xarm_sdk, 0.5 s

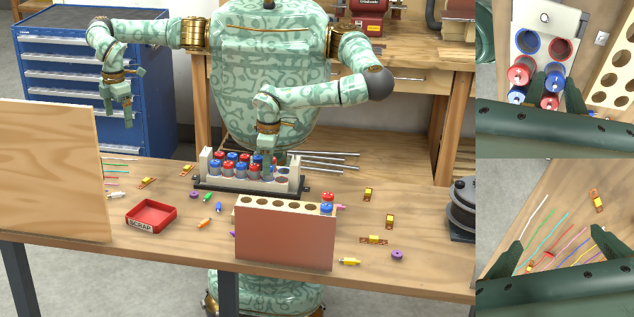R 348 -411 178, 0 0 -100, 62 78 0, 110. L 390 57 79, 1 0 -100, 100 0 1, 31. Base. Camera 1828 294 917, -85 -19 -49, -21 98 -1
right.set_servo_cartesian([348.2, -411.0, 177.6, 180.0, -0.2, 141.7])
right.set_gripper_position(850)
left.set_servo_cartesian([389.8, 57.4, 78.6, 179.6, 0.1, 89.9])
left.set_gripper_position(241)
base.move(0.0, 0.0, 0.0)

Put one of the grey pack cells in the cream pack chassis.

right.set_servo_cartesian([348.3, -411.1, 177.6, 180.0, -0.2, 141.7])
left.set_servo_cartesian([390.0, 57.4, 81.3, 179.6, -0.2, 89.9])
left.set_gripper_position(357)
